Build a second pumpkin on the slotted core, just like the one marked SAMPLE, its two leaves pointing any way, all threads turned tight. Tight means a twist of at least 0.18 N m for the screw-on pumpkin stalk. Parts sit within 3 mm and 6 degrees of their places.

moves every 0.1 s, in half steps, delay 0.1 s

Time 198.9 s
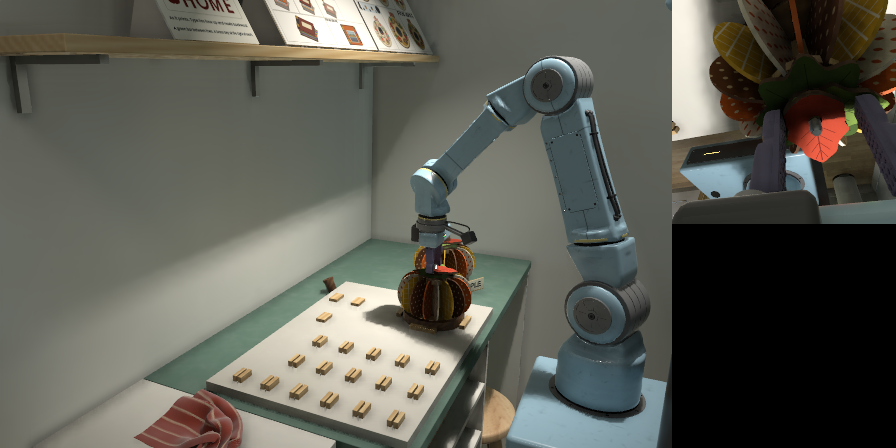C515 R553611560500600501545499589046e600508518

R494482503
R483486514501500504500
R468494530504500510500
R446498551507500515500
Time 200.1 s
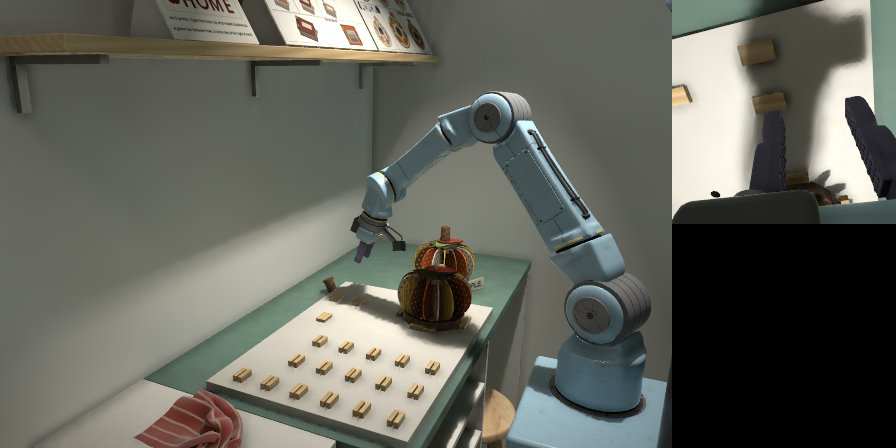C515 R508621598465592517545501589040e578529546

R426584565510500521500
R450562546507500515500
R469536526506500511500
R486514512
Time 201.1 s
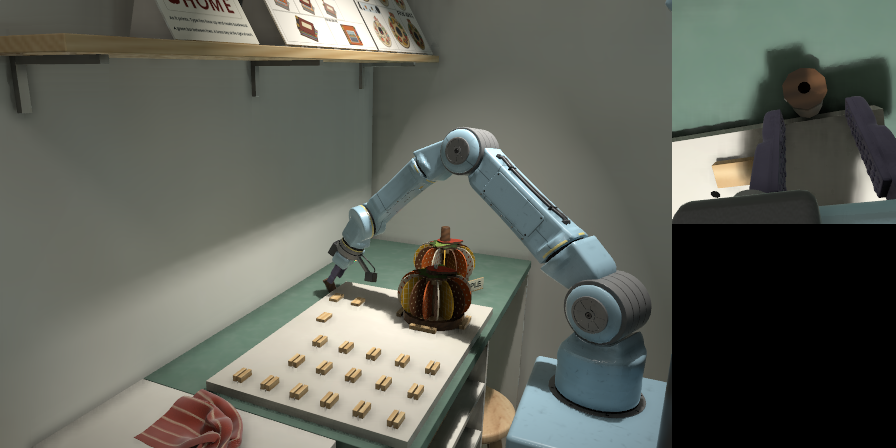C515 R495636609454586522545502589040e571544558

R493512504501500501500
R489522509501500504500
R487524510
R492522509
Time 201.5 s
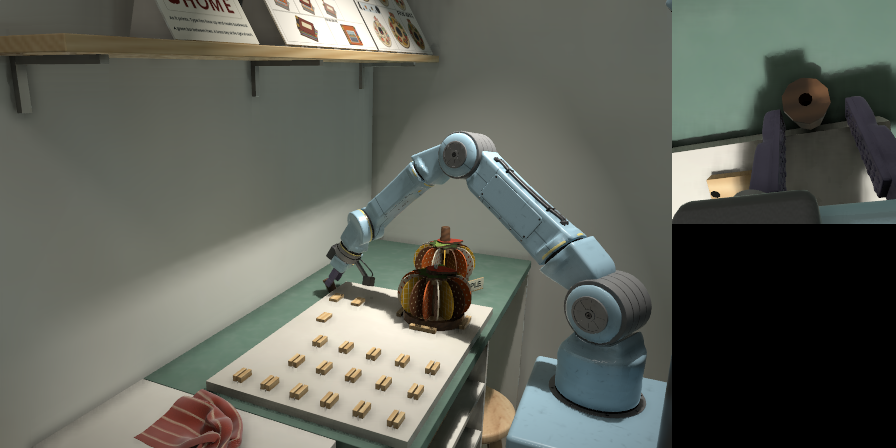C515 R493640611452585522545502589040e570547560

R496512507500500500475
hold
R500502503
hold
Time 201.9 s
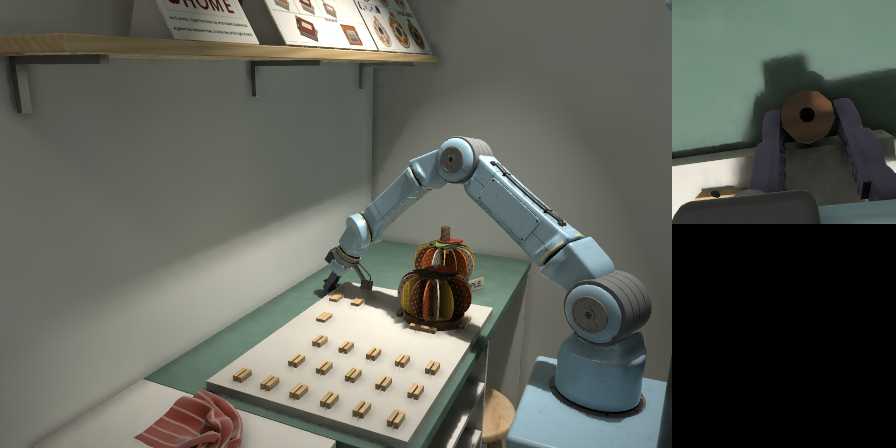C515 R493641612452585522545502589028e569549561

hold
hold
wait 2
R500498500
R500486500500498494500
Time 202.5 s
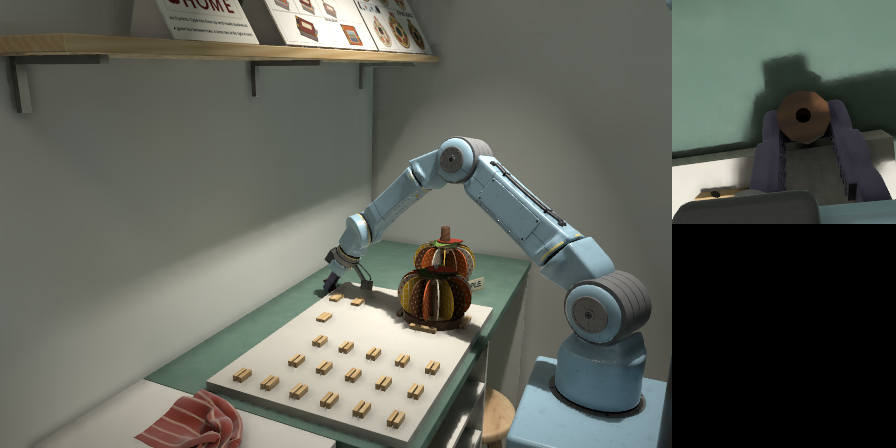C515 R493641612452585522545502589027e569549561

R503474500498496487500
R504474499495492473500
R507482498494488461500
R508492497492486453500
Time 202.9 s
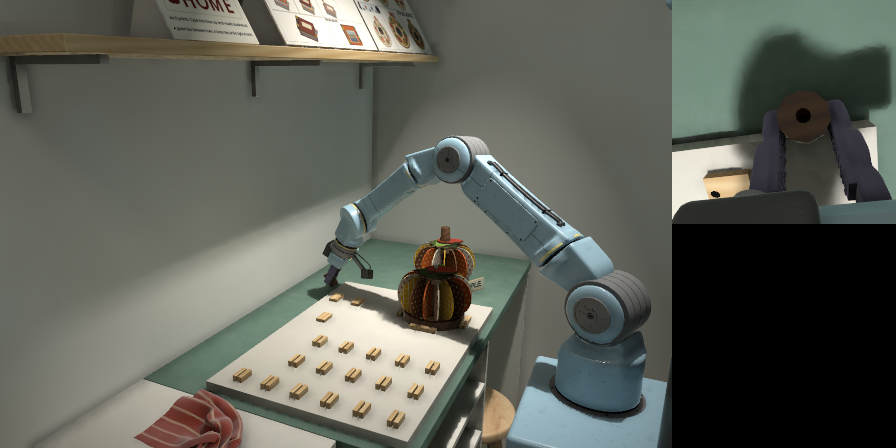C515 R494637612467593518540497592027e564549556

R510498498489486451500
R510502498489484451500
R520500491486484451500
R534500485485486449500
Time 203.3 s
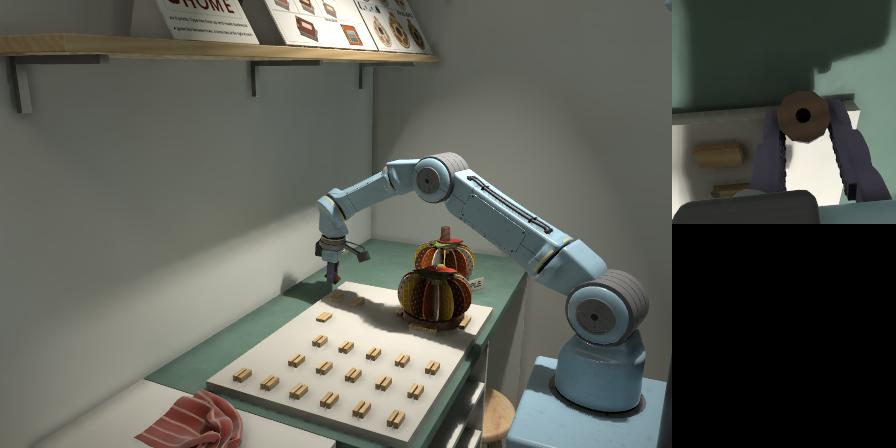C515 R497636611501600508527492596027e554560555

R544500484483488448500
R559498476481488445500
R574498472479488447500
R563504475482492461500
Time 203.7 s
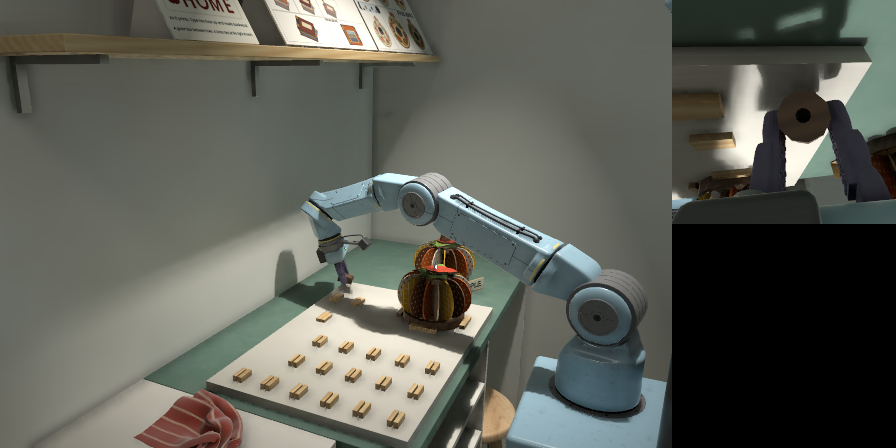C515 R509636606538592497515497599027e548569554

R542512482488496475500
R521510493494498486500
hold
hold
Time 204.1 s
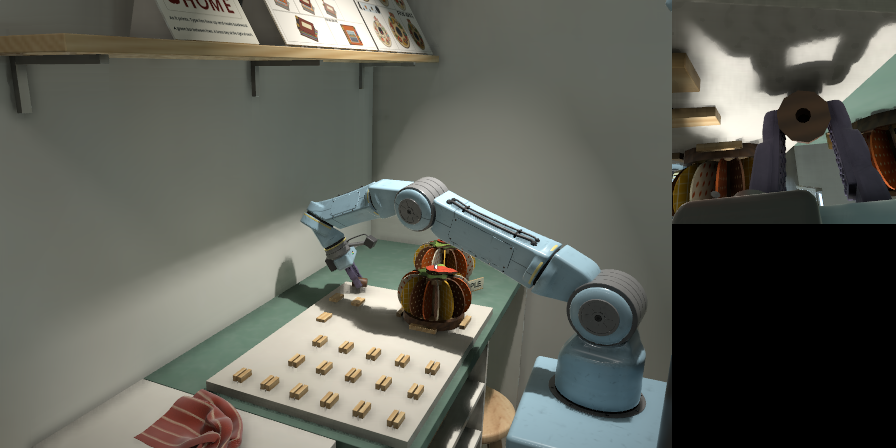C515 R515638604549587493513500599027e547571553

hold
hold
R500504500
R500508500
R500508500
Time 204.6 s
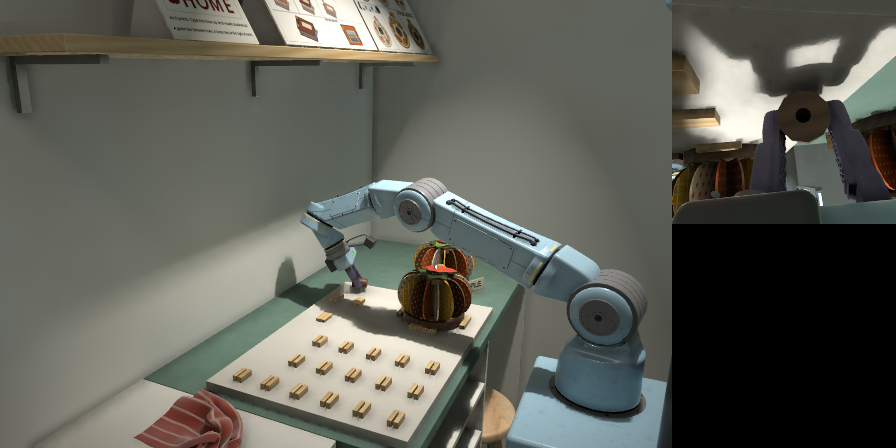C515 R515638604549587493513500599027e547572554

R500508500500500500513
hold
hold
hold
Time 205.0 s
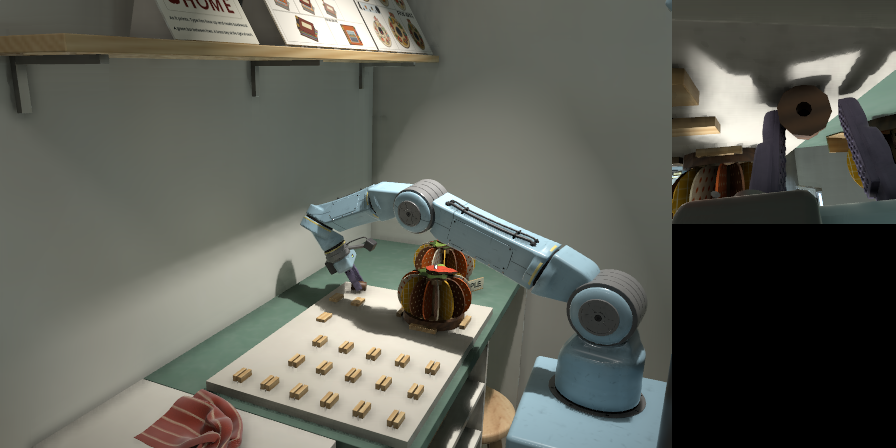C515 R515640604549587493513500599040e547572554

hold
hold
R500500497
R498496493
R497484494500500508500
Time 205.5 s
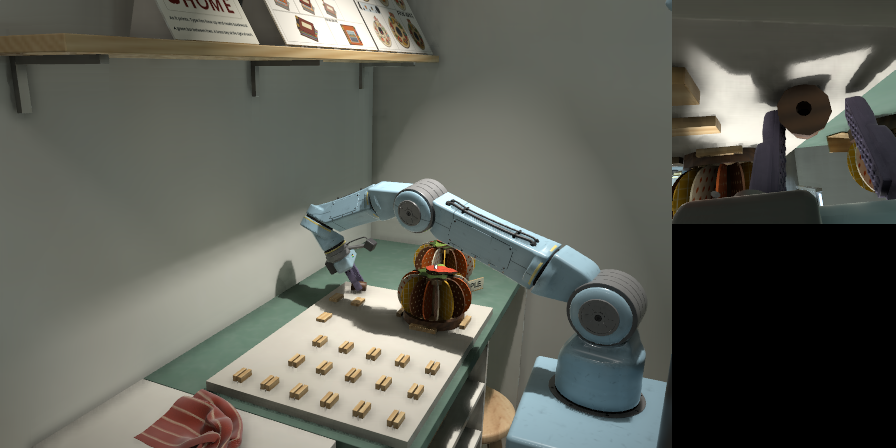C515 R515639603549587493513500599040e547571553

R497474497503502520500
R497464503506502534500
R496462501508502547494
R499472501509502554500
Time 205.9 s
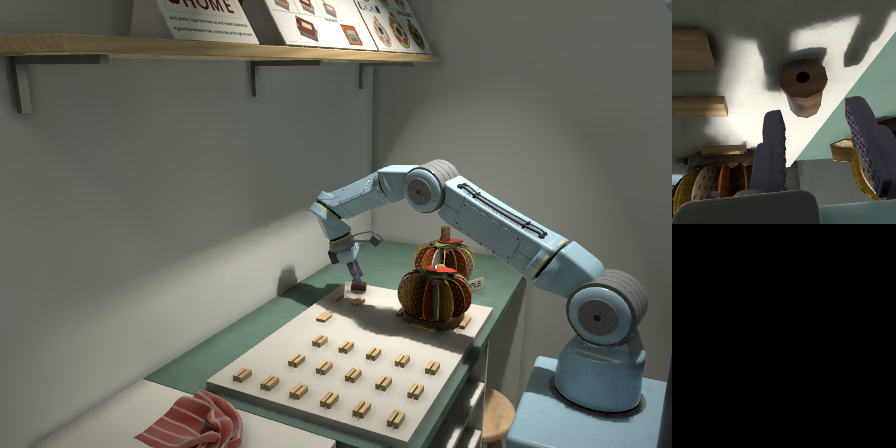C515 R514633603528596496514500599040e555555552

R503488500508502555500
R506500500507502554500
R513502498508502555500
R518504498508502555500
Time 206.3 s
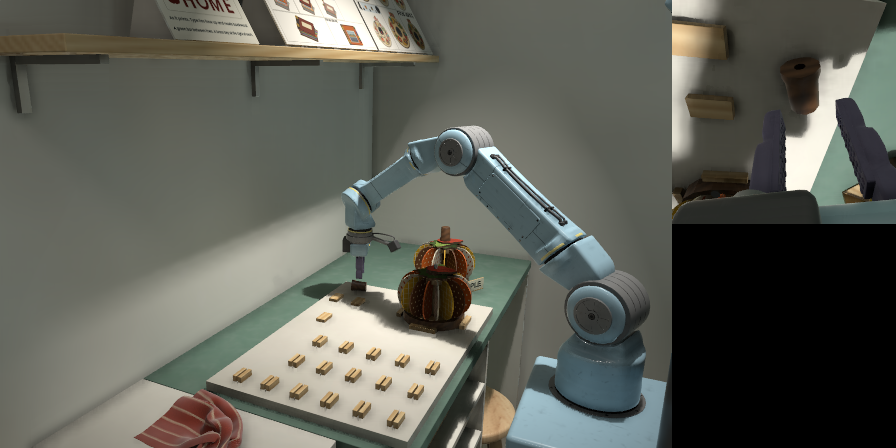C515 R515631603488599502515500599034e572539553

R518510498507502548500
R516518498505502535500
R510520498503502520500
R504512499500500508500
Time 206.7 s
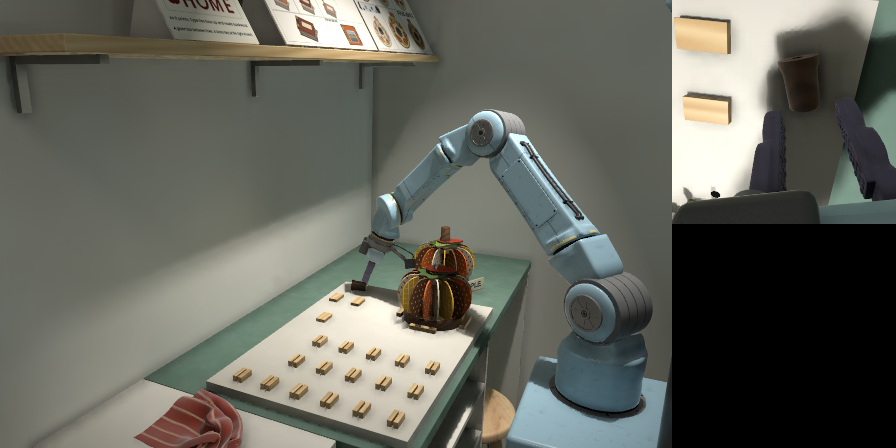C515 R518634603462592506517500599034e585535559

hold
hold
hold
R496506501500502500500
R490512502500504500500
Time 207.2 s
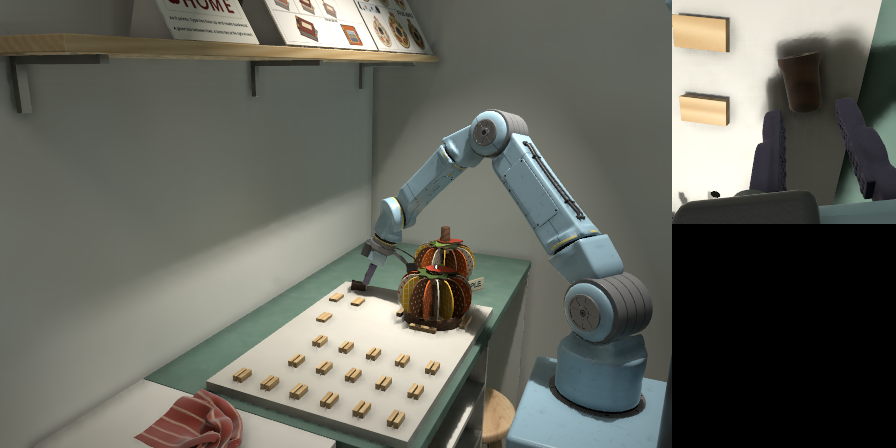C515 R518634603461592506517501599034e586535559

R484520502500504500500
R483524503
R489520506
R496512507500502500479
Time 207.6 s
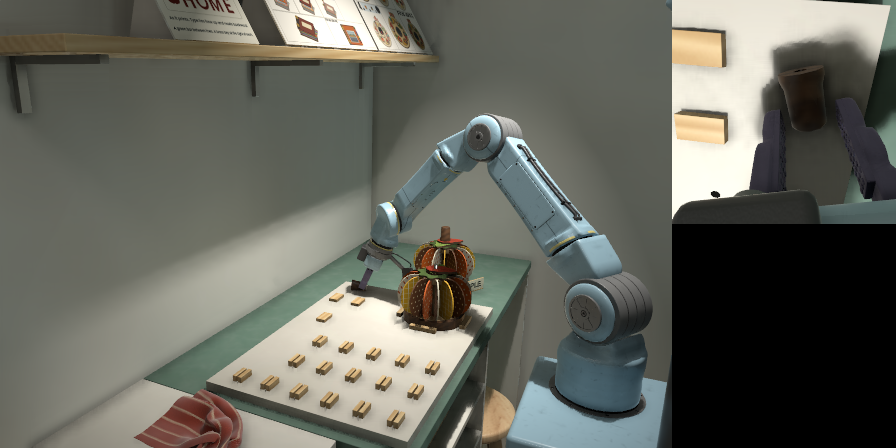C515 R515639603461592506519501598034e582539561

R500506506
hold
hold
hold
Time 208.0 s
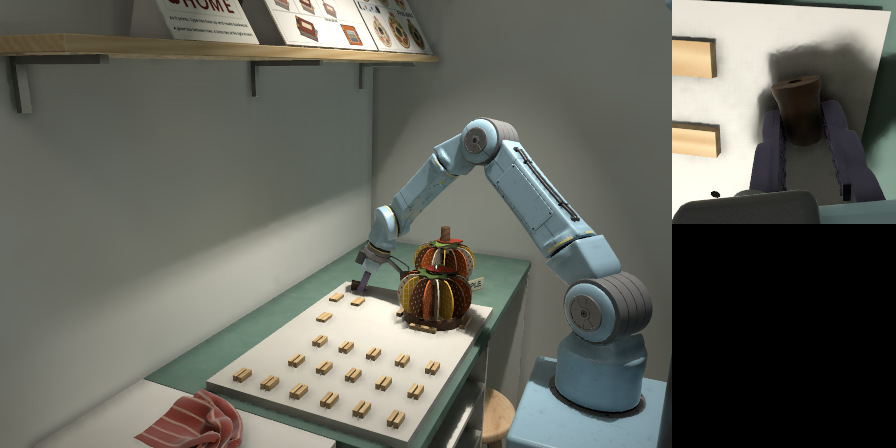C515 R515640604461592507520501598024e582539561

hold
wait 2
R500498500
R501484501501498496500
R503466500500498489500
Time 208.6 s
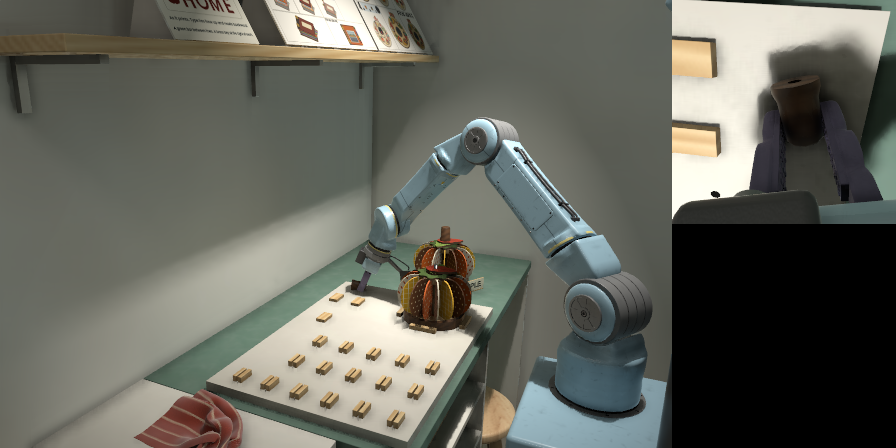C515 R515638604462592507519501598024e582539560

R504440499500496475500
R507418498502494460500
R511408497502492452500
R517412494500492450500
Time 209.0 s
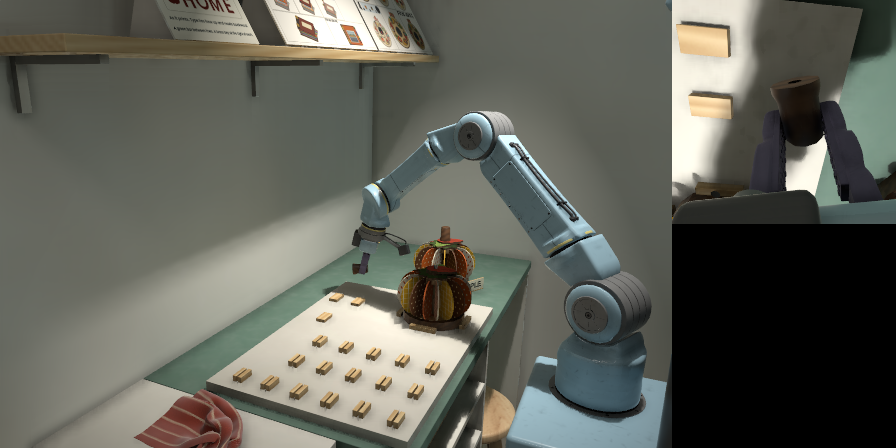C515 R516623604486599507514495599024e575534549

R520418491500494448500
R535422475499494441500
R550428459497492434500
R570444439496492429500
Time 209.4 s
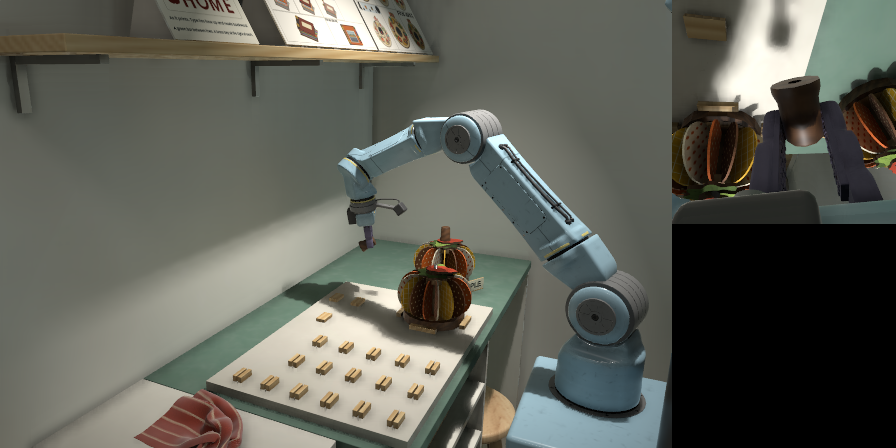C515 R524606599528596507506491599024e567534541

R588468421494494425500
R599482409493494424500
R600486405491494422500
R592488413493496427500
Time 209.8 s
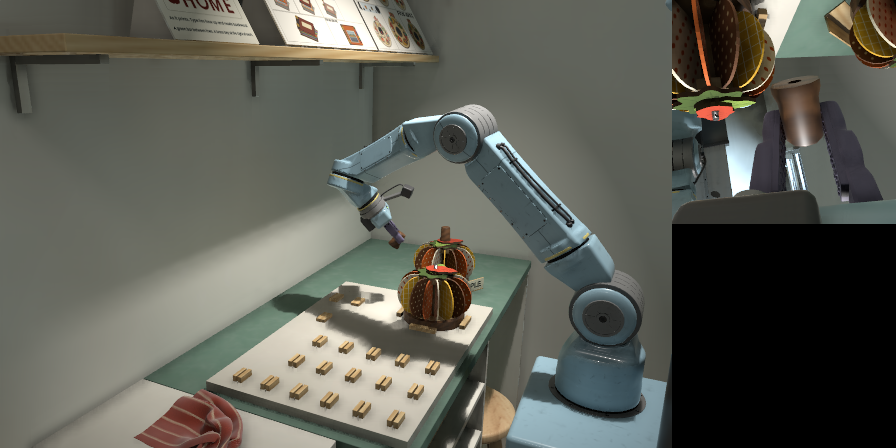C515 R544601580573568506497494600024e562531528

R575490428493498435500e477504464
R554498447495500451500
R535508467497500469500
R518510481497500483500
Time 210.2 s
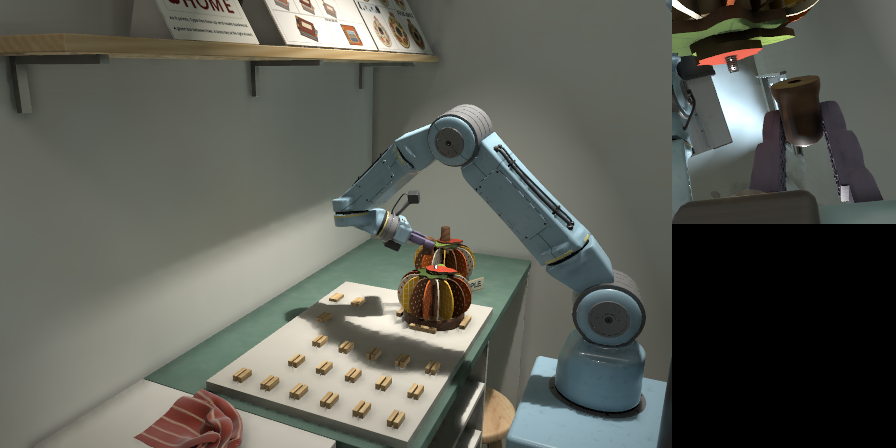C515 R557600569593537505495498600024e558532522

hold
hold
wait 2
R501502496
R501502490
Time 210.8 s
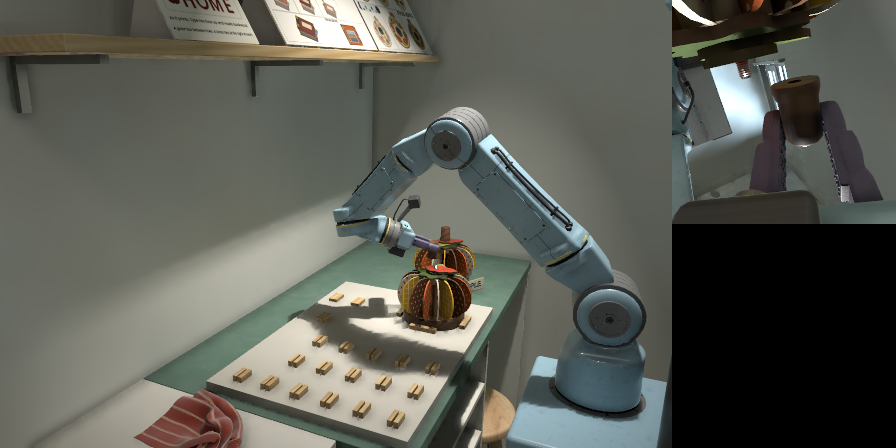C515 R558601568594535505495499600024e557532522

R501502487
R500502489
R501502490
R501502490
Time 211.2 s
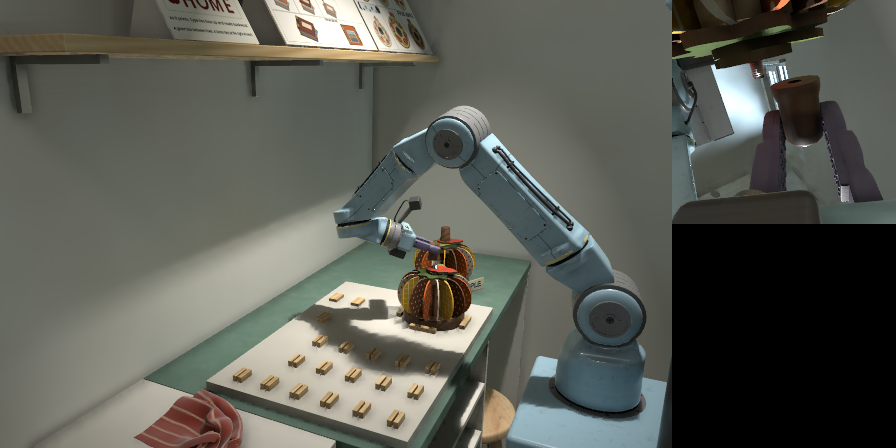C515 R558601565594535505495499600024e558531521

R501502490
R500502489
R500502489
R503502489
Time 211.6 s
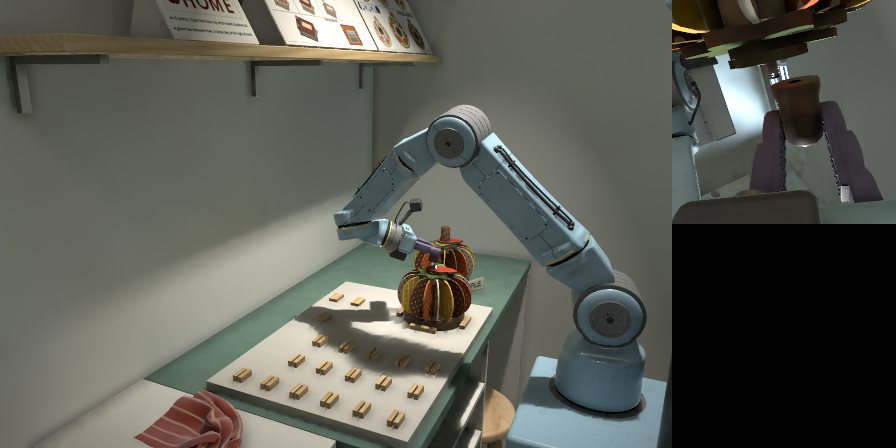C515 R558602563594535505495500600024e558531520

R501502490
R501502490
R500502494
R501504499
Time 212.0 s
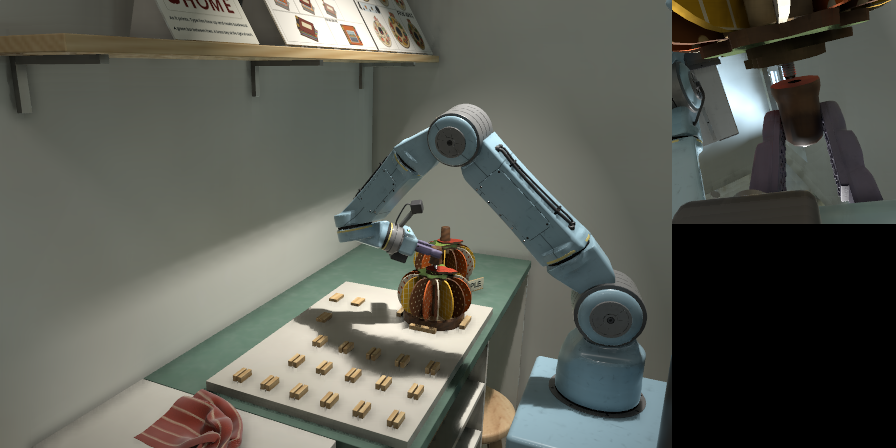C515 R558602561594535505495500600024e558531519

R500506500
R500508500
R500510500
R500508500
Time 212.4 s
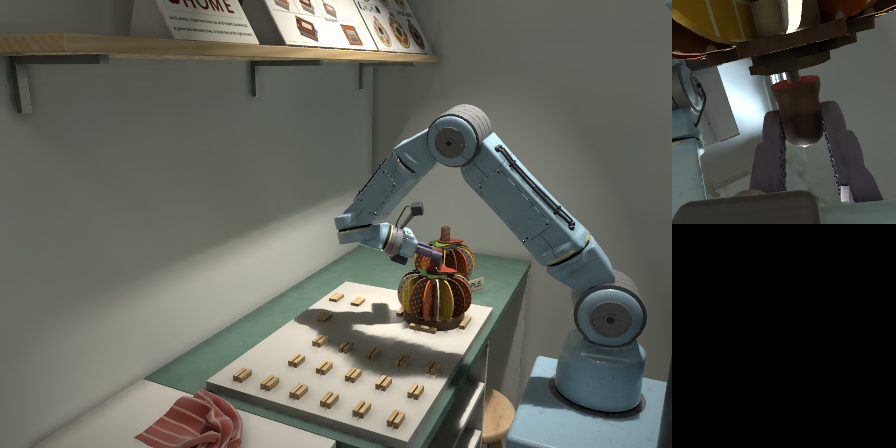C515 R559604561594535505495499600024e557531520

hold
hold
R500500500501500499510
hold
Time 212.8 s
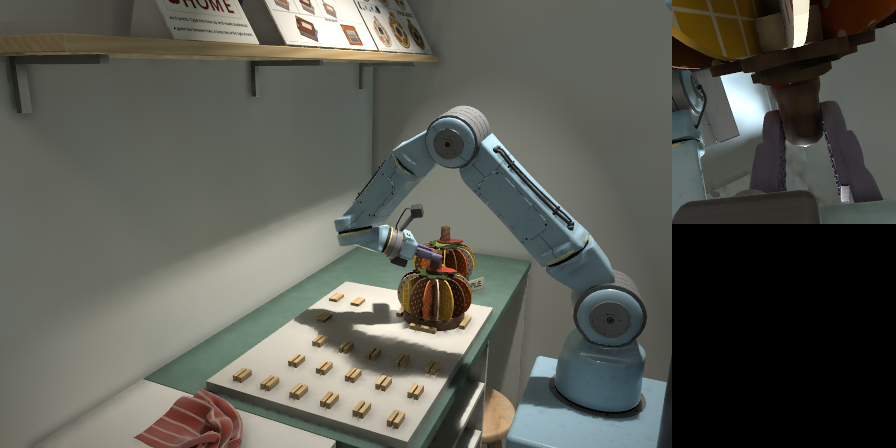C515 R559605561594535505495500600024e557532520

R500502497501500501500
R501502496500494508500
R503502494497486517500
R504502499495474534500
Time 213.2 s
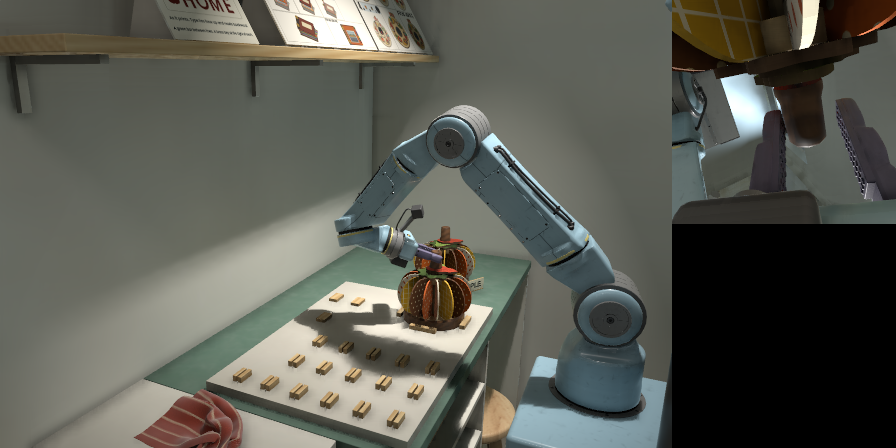C515 R559605560592538508492500600034e560529519

R504502501491464547500
R506502503487458554500
R503504503483456555500
R503504503476456554500
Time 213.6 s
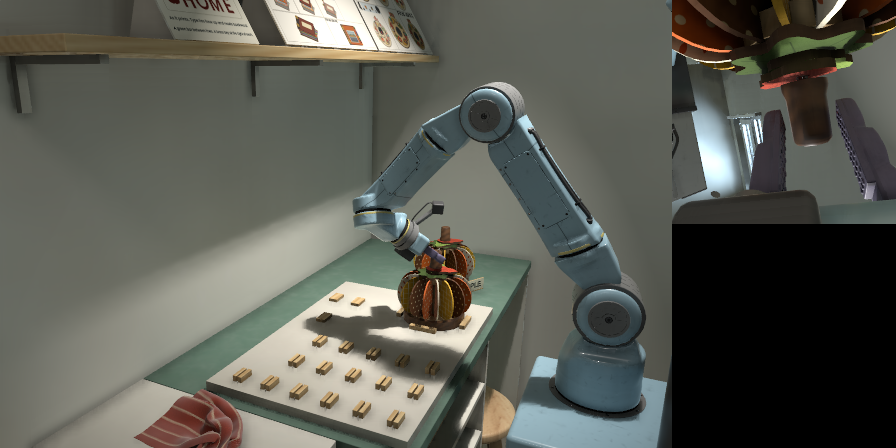C515 R559606560568568526465500594034e580515515

R503504503471456553500
R501504504467454552500
R501502504466456547500
R501500504465460539500
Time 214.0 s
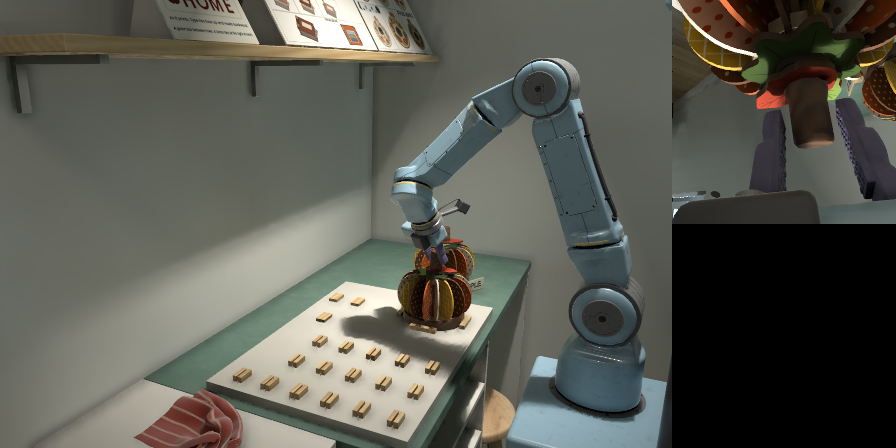C515 R560606561528593523435500576034e599507512

R501500501465466533500
R500502503471472527500
R500502503478478520500
R500500503486486512500
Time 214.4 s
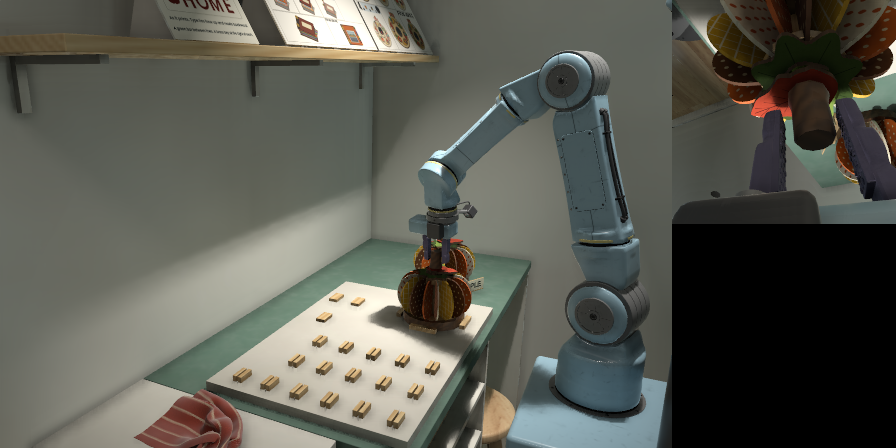C515 R560606561503600505419499559034e606506514

R501500501493494504500
R500500500
hold
hold
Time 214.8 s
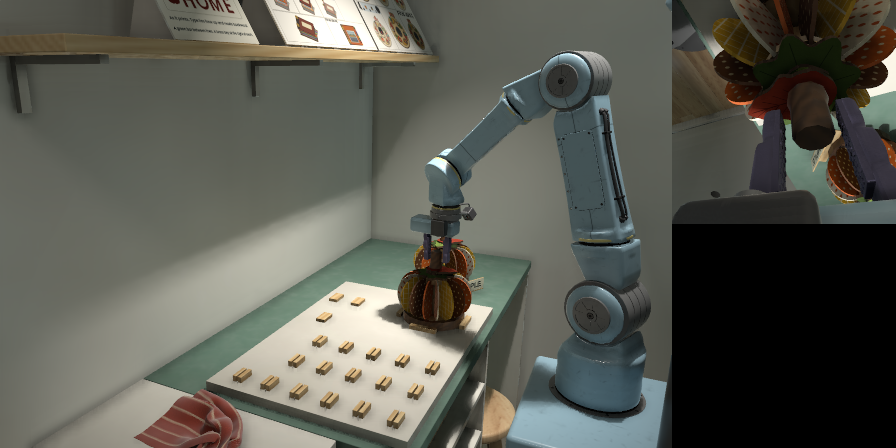C515 R560606562499600501417499555034e606506514

R496498501
R490496504499500499479
hold
hold
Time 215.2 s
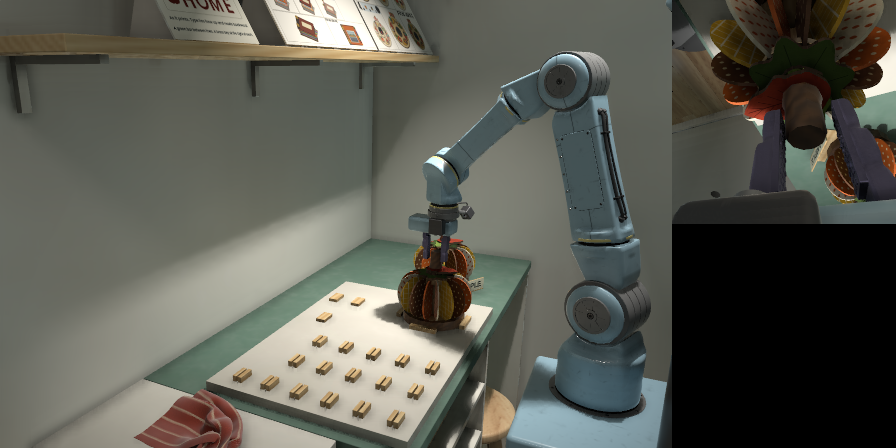C515 R559606562500600500417500555024e605507515

hold
R500500500500502500500
R499500499500516500500
R497502497500534500500
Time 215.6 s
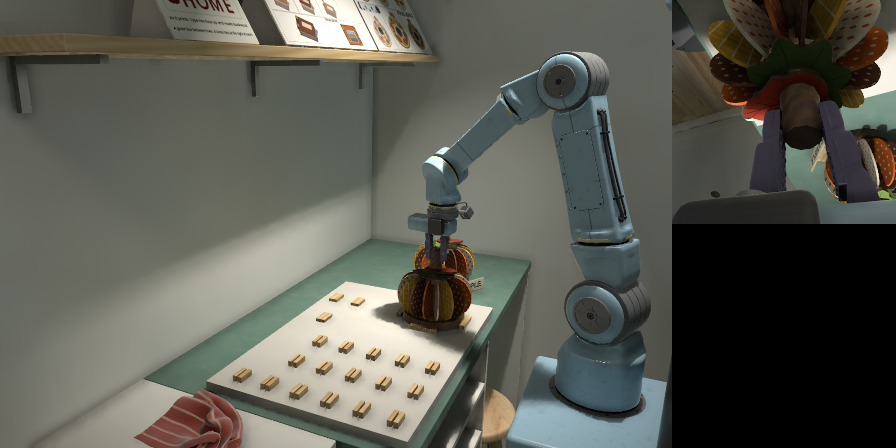C515 R559606562500600500419500559023e605507515

R496502496500562500500
R491502495500586500500
R490502496500596500500
R490502496500600500500
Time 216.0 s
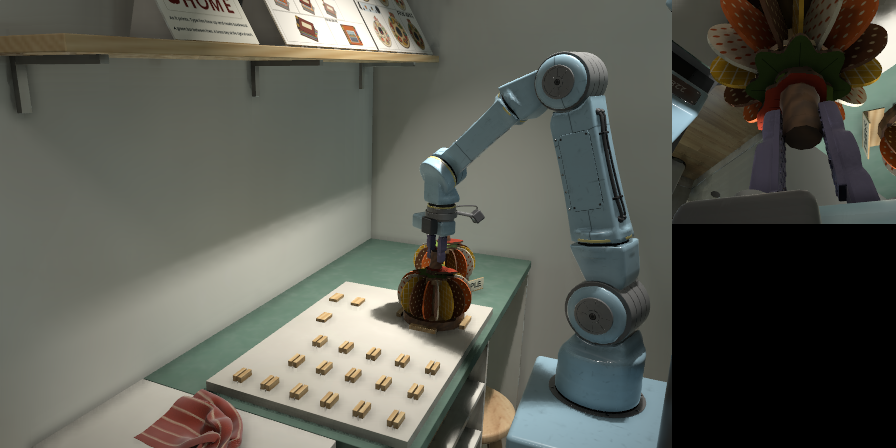C515 R557606561500600500465500594023e604507514

R490502499500600500500
R489502500500600500500
R489502503500600500500
R490502504501604501500
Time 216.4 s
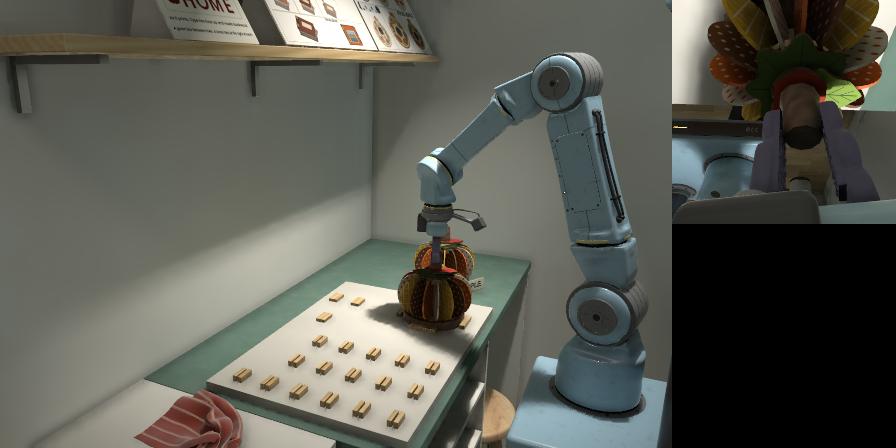C515 R555606561500600500538501593023e601507514

R490502507503606500500
R492502509501604499500
R495502509500604500500
R496502510500604500500
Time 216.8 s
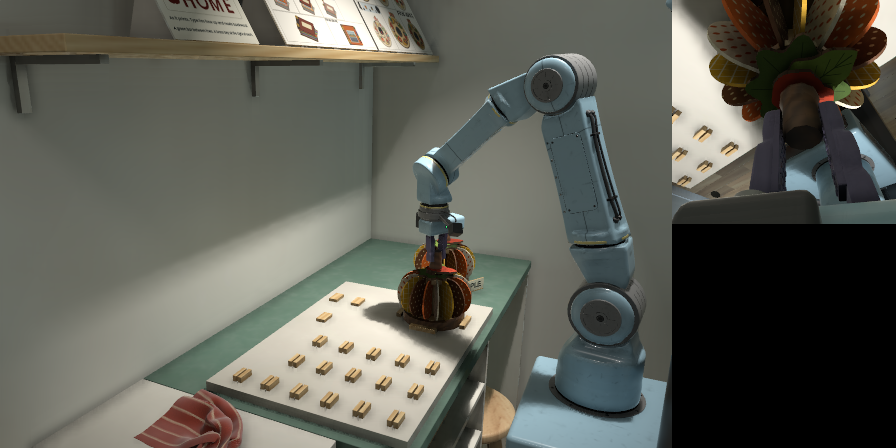C515 R554606563499600500592501538023e599508513

R496502510500606500500
R499502510500606500500
R502502510500608500500
R504502510500610500500
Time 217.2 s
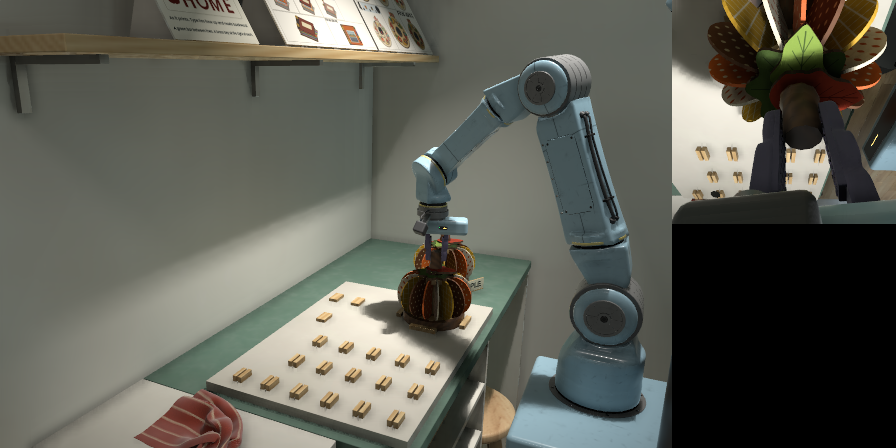C515 R554606565500600500591500460023e596508513

R506502508500610500500
R507502507501610499500
R509502505501610499500
R510502504500610500500
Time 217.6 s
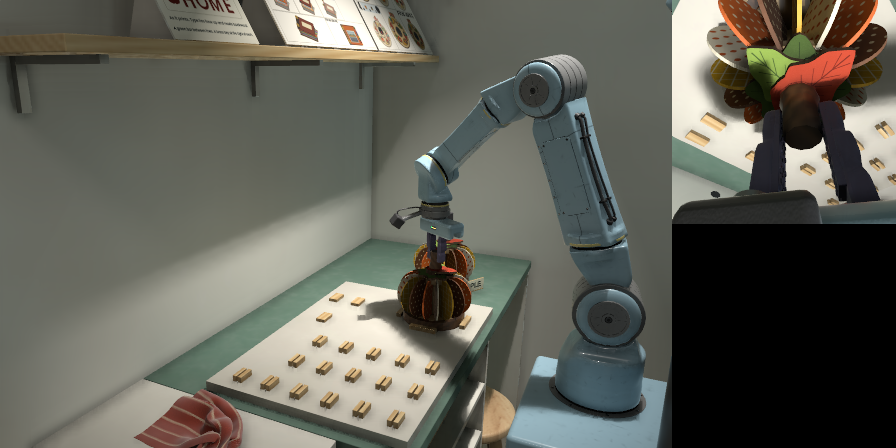C515 R555606567500600500533500405023e594509511

R510502501500610500500
R510502498501608499500
R510502496500608500500
R508502494500610500500
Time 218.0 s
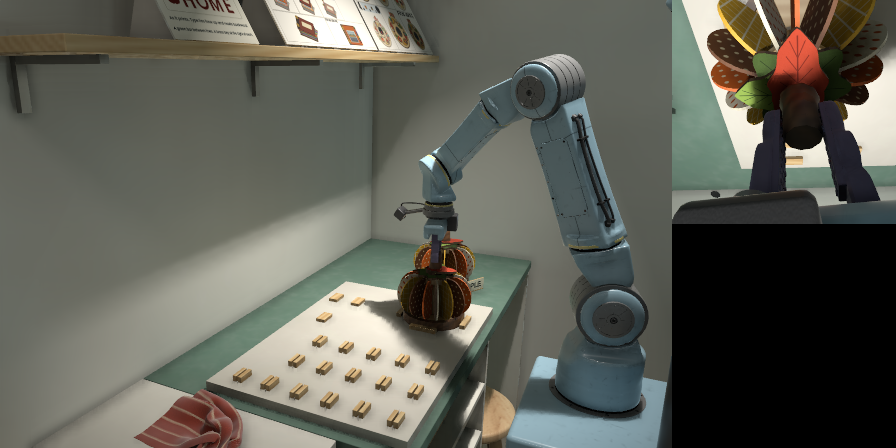C515 R558606566499600500452500412023e592509508

R507502493501602499500
R506502494500576500500
R503502497500548500500
R501502499500522500500
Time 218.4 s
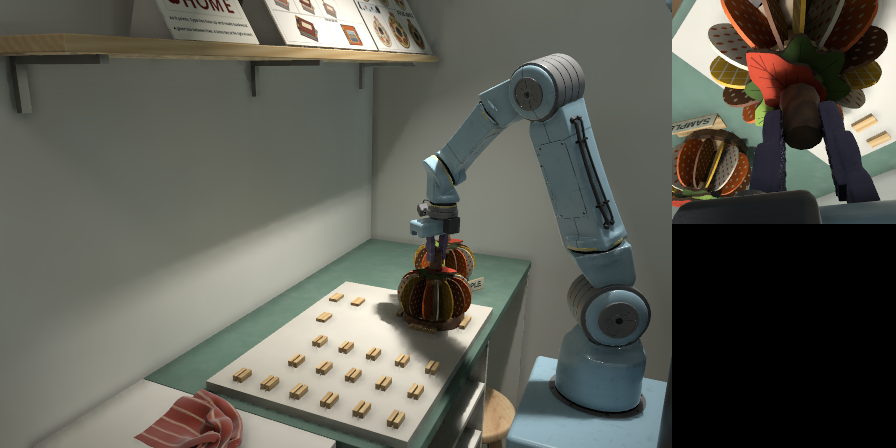C515 R559606565499600500412500453023e590509505

R500502500500506500500
hold
hold
R500500500500500500500
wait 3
R500500500500500500511
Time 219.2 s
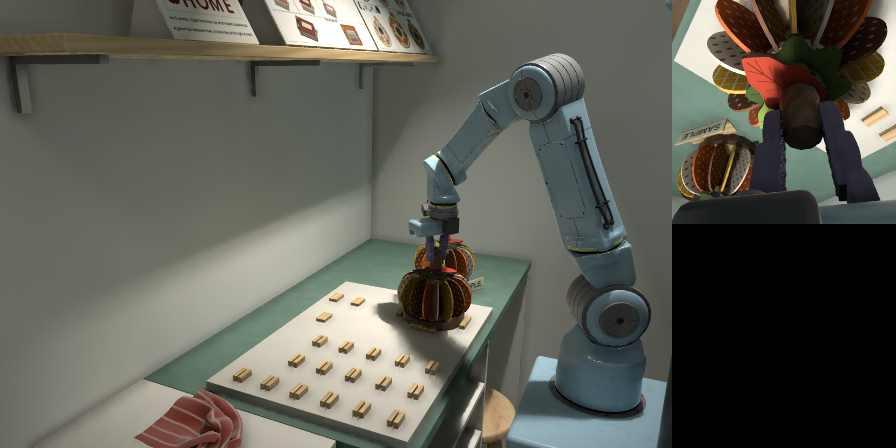C515 R559606565499600500410499456023e590509505

hold
hold
hold
hold
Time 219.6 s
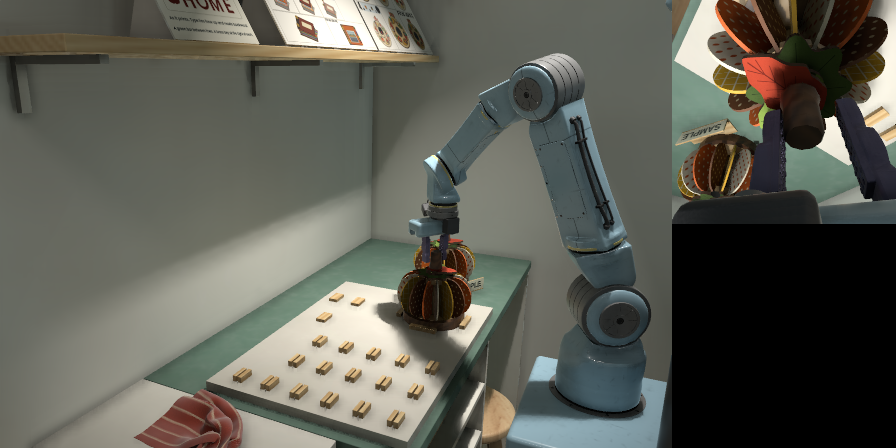C515 R559606565499600500410500456034e590509505

R503500503
R506500506500496500500
R506500506500486500500
R500500506500470500500
R494500506500440500500
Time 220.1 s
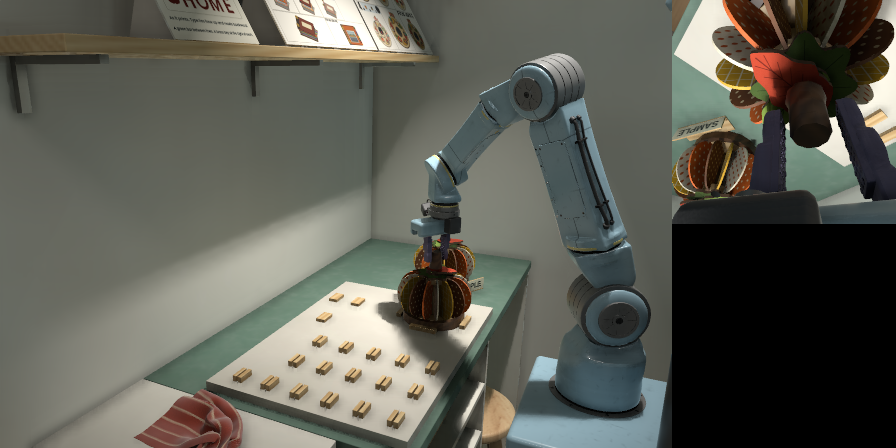C515 R560606566499600500416500446034e591509506

R490500507500412500500
R489500509500398500500
R487500507499394499500
R485500505499394499500
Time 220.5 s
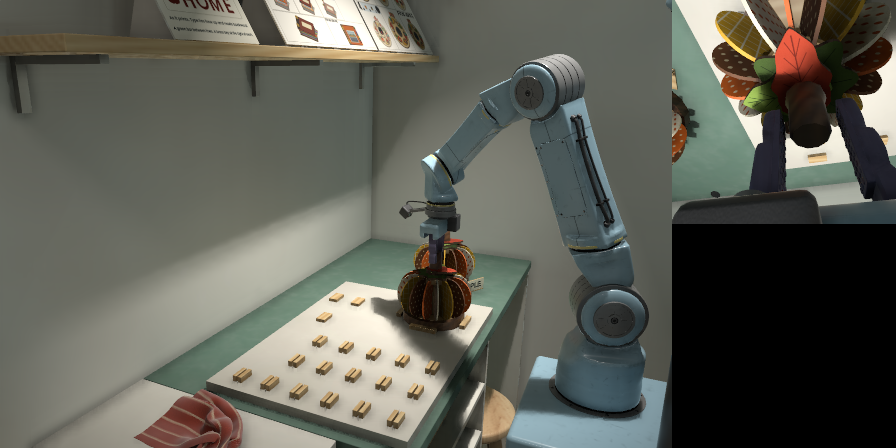C515 R557606568500600500473500404034e592509510

R484500502500396500500
R486500497500396500500
R486500495500394500500
R487500493500396500500
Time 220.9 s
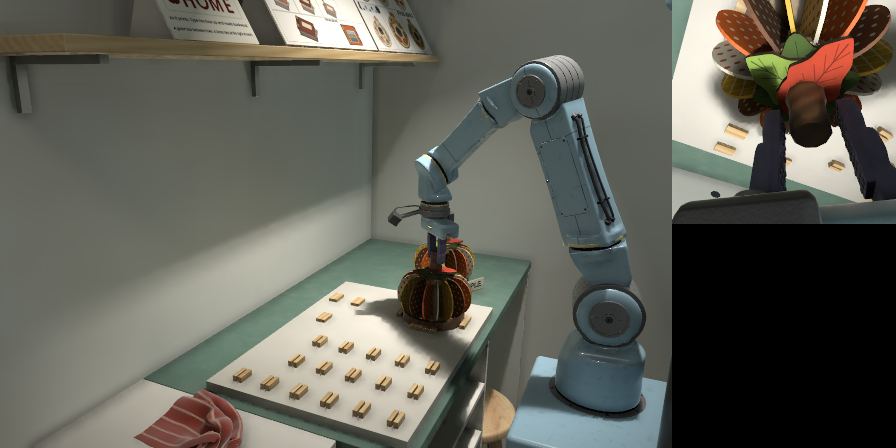C515 R554606567500600500550500413034e593509512

R490500490500394500500
R491500489500396500500
R493500487500396500500
R497500486500396500500
